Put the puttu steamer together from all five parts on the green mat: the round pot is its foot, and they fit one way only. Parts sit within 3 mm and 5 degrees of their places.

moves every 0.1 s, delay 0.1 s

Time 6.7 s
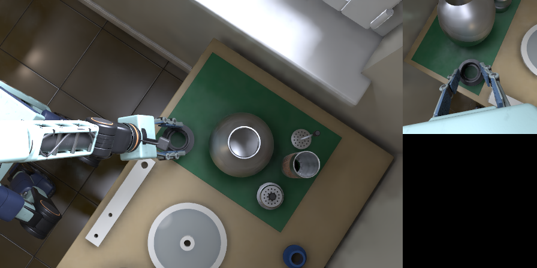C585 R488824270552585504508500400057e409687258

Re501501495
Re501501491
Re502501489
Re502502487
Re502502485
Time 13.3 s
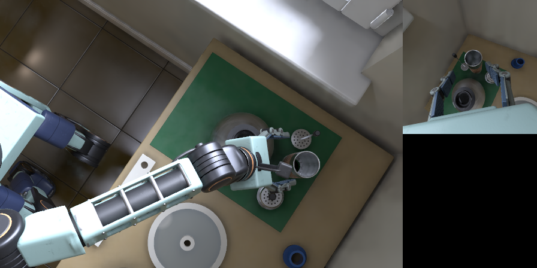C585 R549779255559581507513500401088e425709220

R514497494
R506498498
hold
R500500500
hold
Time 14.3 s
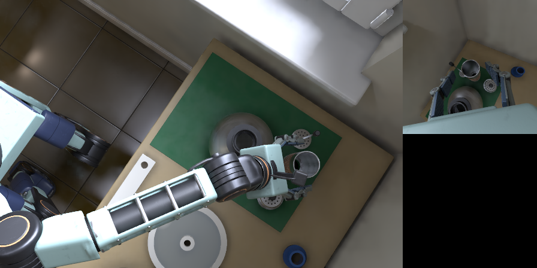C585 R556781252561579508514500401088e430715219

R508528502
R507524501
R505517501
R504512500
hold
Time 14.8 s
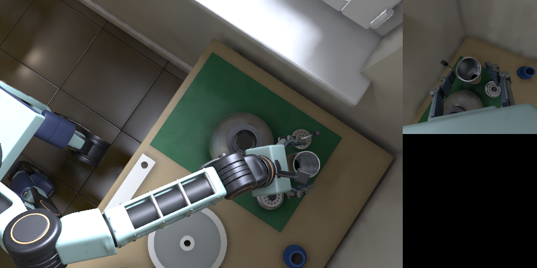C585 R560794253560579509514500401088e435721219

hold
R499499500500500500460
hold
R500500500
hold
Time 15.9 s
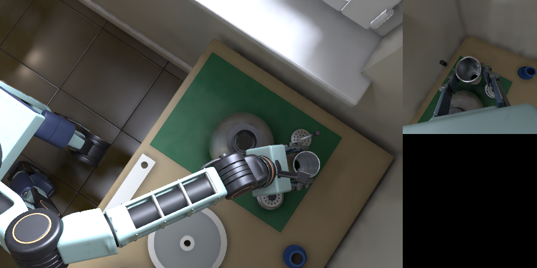C585 R560795253560579509514500401058e436722220

R498475501500501499500
R496465502
R492457503500502500500
R490452504500502500500
R486451505500502500500
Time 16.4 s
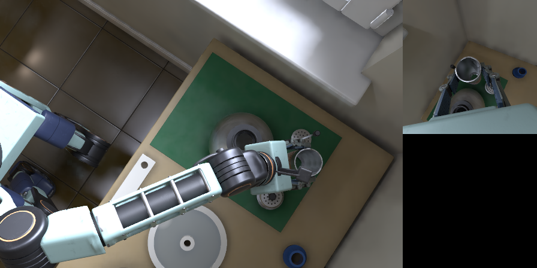C585 R557777254561579507512500401058e432716221

R483453507500502500500
R478455509500503500500
R473459510500503500500
R465468513500502500500
R461477515500502500500
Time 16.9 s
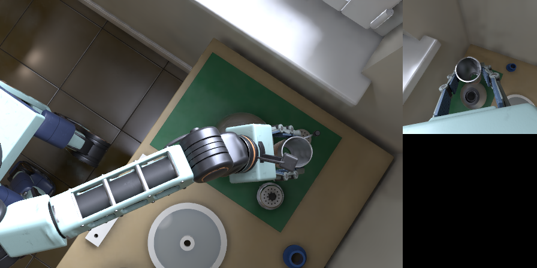C585 R543752259561579504507500400058e418700226

R462491515500502500500
R467503514
R477508509500501501500
R486507505
R494504502
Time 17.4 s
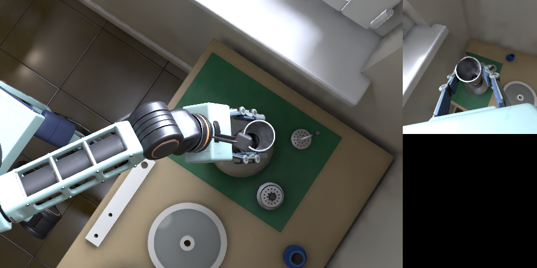C585 R528751266562579503504500400058e405691229

hold
hold
hold
hold
R499502500
R499504500
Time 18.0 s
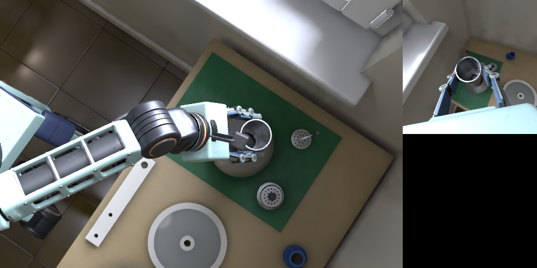C585 R527752266561579503504500400058e404691229

R499504500
R500504500
R500505500
R500505501
R499505501
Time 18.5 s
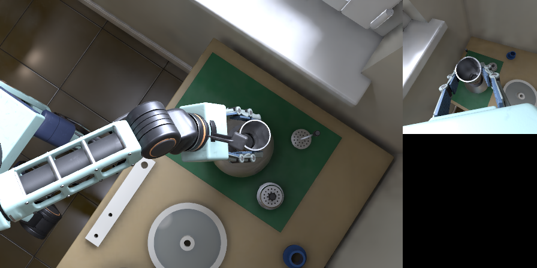C585 R527755266561579503504500400058e404691229

R499505500
R500505499
R500504499
R500505500
R500505500
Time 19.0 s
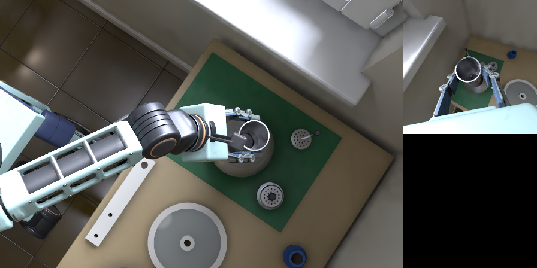C585 R527758266561579503505500400058e404691229

R500504500
R499504500
hold
hold
hold
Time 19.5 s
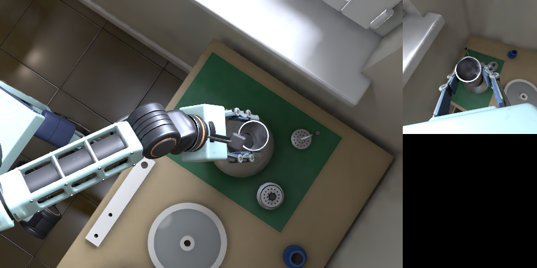C585 R527760266562579503505500400058e404691229

R500501500500500501521
hold
R501501500500500500500
hold
hold
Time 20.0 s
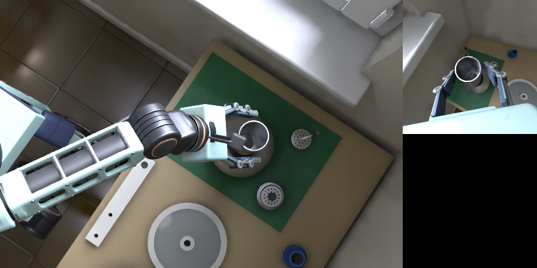C585 R527760266561579503505500400079e405691229

hold
R499499500
R498494500
R496488500
R493477500
R491469499
R494467495500499500500
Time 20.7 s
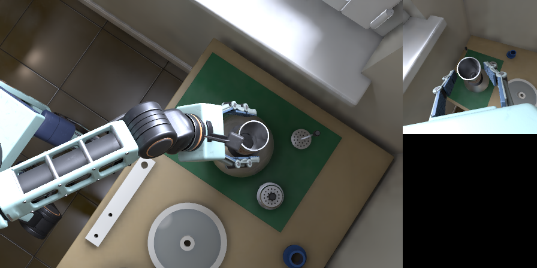C585 R525754266561579503505500400079e402690230

R502471490500498500496
R516480482500496500500
R530489476500493500487
R541502476500488500500
R546511481500484499487
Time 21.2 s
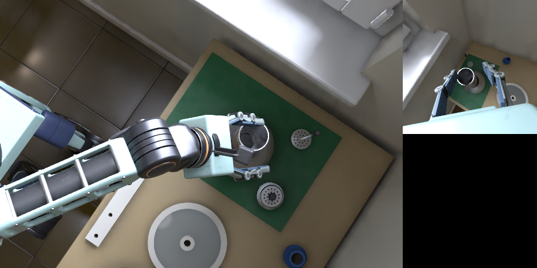C585 R530741259561579506511500401070e405694224

R544519490501483498500
R540524497501483498490
R535529504500483498500
R531533510500483498500
R526537516501482497500
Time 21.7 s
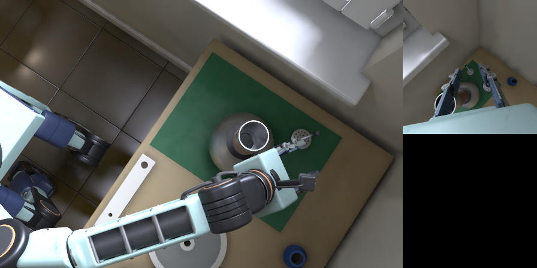C585 R554754254555578528545500411050e434721217

R521540519501483498500
R514538521501486498500
R508532521500490499500
R503521514500494499500
R502514510
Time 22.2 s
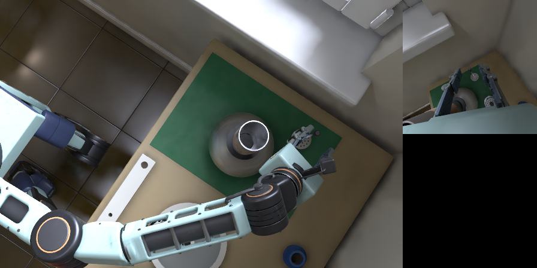C585 R563772264548577543566500425050e444735220

R500506504
R499501501500500500500
hold
hold
R501504501
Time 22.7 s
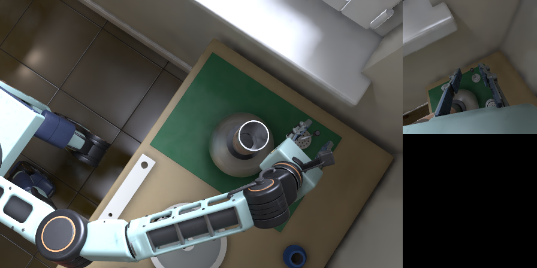C585 R563776266547576544568500427050e445736220

R503509502
R505517503
R506521504
R505522504
R504519504
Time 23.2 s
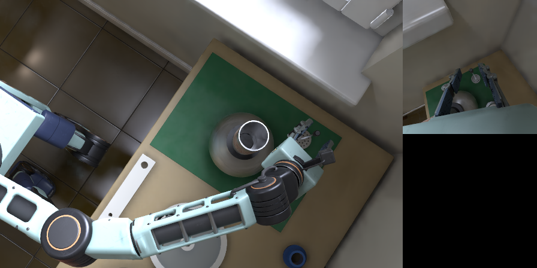C585 R565784268547577544568500427050e447741220

R503514503
R502510502
R501505501
hold
hold
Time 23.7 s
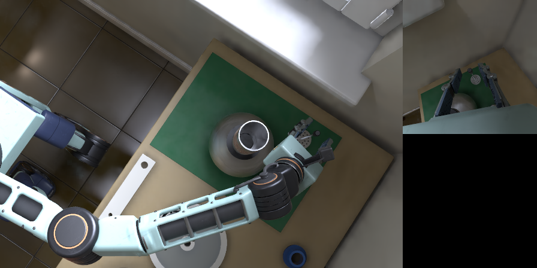C585 R566790269547576544568500427050e448743220

R500500500500500500460
R500499500500499500460
R500499500500499500460
R500500500500500500460
R500500500500500500470
R500500500
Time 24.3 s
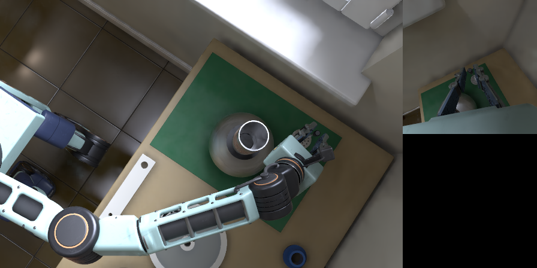C585 R566789269547577544569500427012e448743221

hold
hold
hold
hold
R499494499
R498487497500501500500
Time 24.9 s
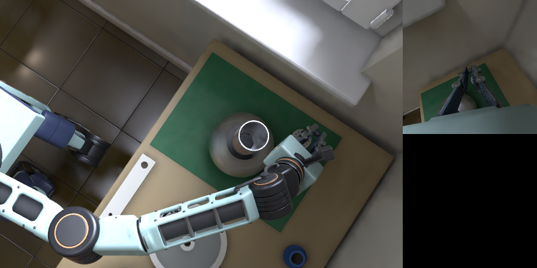C585 R566789269547577544569500427012e448743221

R496476493500502500500
R494467491500503500500
R491459488500505500500
R489453486500507500500
R488452485500508500500
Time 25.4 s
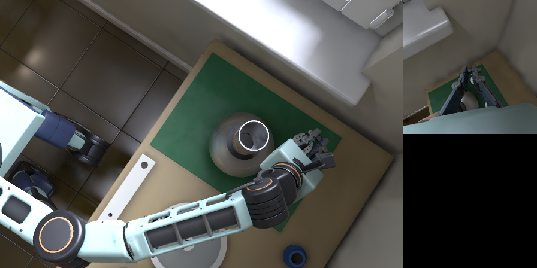C585 R562769263551576540562500422012e442732219

R488451486500508500500
R487451486500509500500
R486452486500510500500
R486453487500510500500
R485452488500510500500
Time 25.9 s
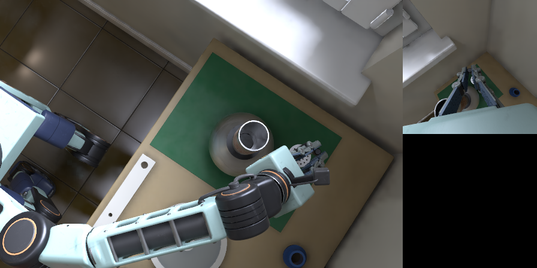C585 R556745256557576532549500413012e435720219

R484452489500510500500
R483452489500510500500
R482452491500510501500
R480453494500510501500
R478455499500510500500
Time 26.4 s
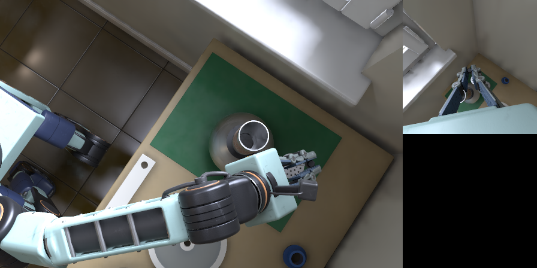C585 R545716250561577519530501404012e426706228

R475457503500509499500
R472466512499508500500
R472478521500506500500
R475493528500505500500
R479506528500504501500e474483505
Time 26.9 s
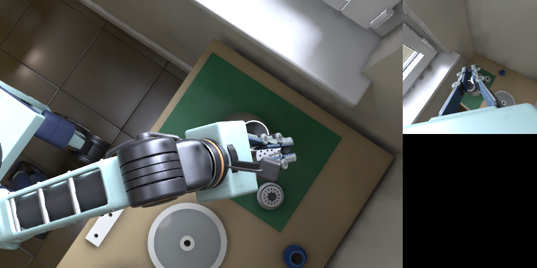C585 R531700257564576511517500401012e417697233

R487510521500503501500e482489504
R493507513e491495502
R498504505
hold
R500500500
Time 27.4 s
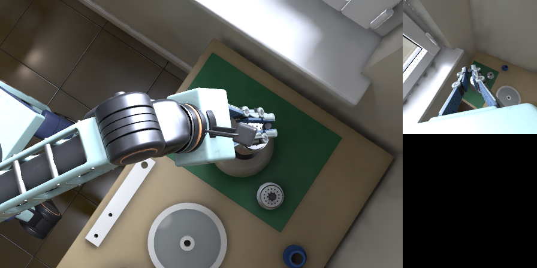C585 R526704266564577508513500401012e408691234

hold
R500500500
R500502500
R500504500
R500505500
R500505500
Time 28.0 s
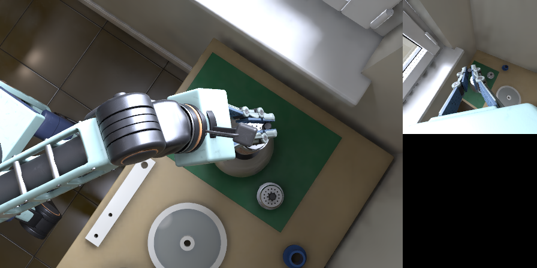C585 R526705266564577508513500401012e408691234

R500505500
R500505500
R500505500
R500505500
R499505500
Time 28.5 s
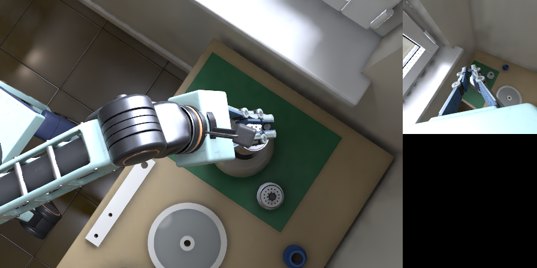C585 R527708265564576508513500401012e407691233

R500505501
R500503500
hold
hold
hold
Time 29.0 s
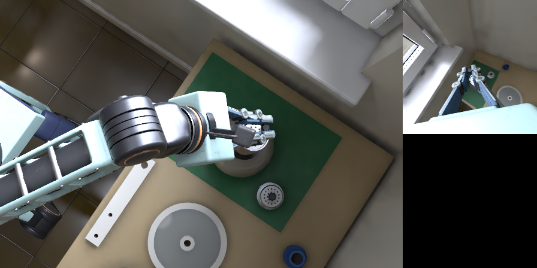C585 R527710266564577508513500401012e406691232

R500505500
R500513500
R500523500
R500531501
R500535501
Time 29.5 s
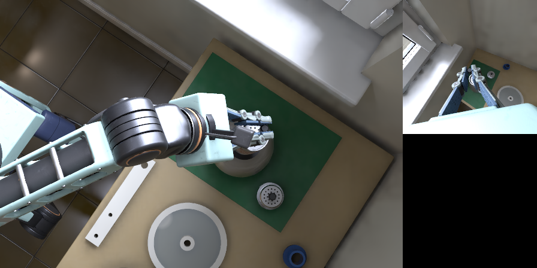C585 R527715266564576508513500401012e404691230

R499537500
R499538500
R500538500
R500535500
R500531500
